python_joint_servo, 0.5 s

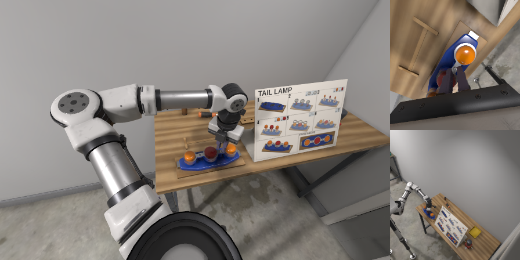R joints -39 108 83 127 72 85 -47, 570 -172 90, 0 1 -100, -67 -75 0, 12. Torso joints 540. Base. Camera 250 -13 533, 69 -11 -71, -16 -99 0
arm.servo_j([-0.673, 1.879, 1.446, 2.215, 1.248, 1.491, -0.819])
arm.gripper.move(0.012)
torso.move(0.540)
base.move(0.000, 0.000, 0.000)

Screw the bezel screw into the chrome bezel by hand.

arm.servo_j([-0.673, 1.892, 1.451, 2.218, 1.245, 1.479, -1.918])
